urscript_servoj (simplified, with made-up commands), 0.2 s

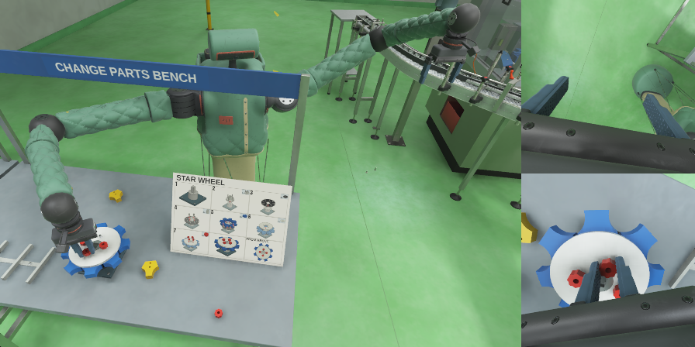R joints 95 71 -92 99 -88 92 12, 748 -534 116, 1 0 -100, 28 -96 0, 23. L joints 35 119 -10 97 119 -112 2, 419 738 514, 0 0 -100, 0 -100 0, 110. Torso joints 577. Base. Camera 1390 -73 970, -74 12 -66, 14 99 3
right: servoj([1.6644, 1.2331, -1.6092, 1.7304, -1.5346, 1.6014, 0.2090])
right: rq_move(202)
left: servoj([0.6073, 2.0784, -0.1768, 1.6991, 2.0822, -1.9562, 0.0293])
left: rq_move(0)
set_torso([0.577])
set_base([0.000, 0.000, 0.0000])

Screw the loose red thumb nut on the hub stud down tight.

right: servoj([1.6528, 1.2343, -1.5934, 1.7335, -1.5368, 1.6165, 0.6767])
right: rq_move(255)
left: servoj([0.6094, 2.0785, -0.1782, 1.6997, 2.0820, -1.9564, 0.0293])
set_base([0.000, 0.000, 0.0001])
